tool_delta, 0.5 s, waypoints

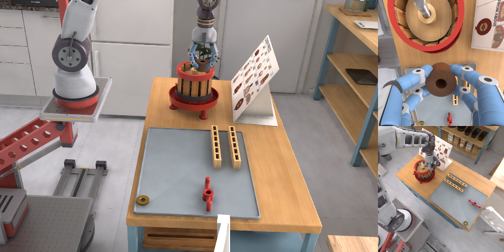R 84 587 1419, 0 100 -1, 100 0 -6, 26, tips 20 -20 145, 18 22 145, -18 21 145, -18 -21 145. Base. Camera 859, 3 53 85, 100 -5 0

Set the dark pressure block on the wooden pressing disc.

R614472473501501494484t498528486i500458475m500459476r500543474 B500500500
